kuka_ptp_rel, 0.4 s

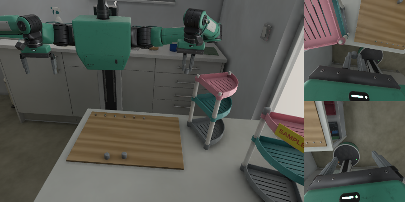R joints 111 59 -92 127 -71 97 -112, 434 -251 235, 0 0 -100, 0 -100 0, 110. L joints 118 68 -95 103 105 -107 30, 517 413 295, 0 -1 -100, -14 -99 1, 19. Torso joints 603. Base. Camera 1355 165 631, -85 10 -52, 9 99 5

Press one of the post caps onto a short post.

L: PTP_REL {A1 3.50, A2 3.53, A3 -0.61, A4 -10.36, A5 -3.53, A6 -5.71, A7 -13.86}
L: GRIP(1.2)
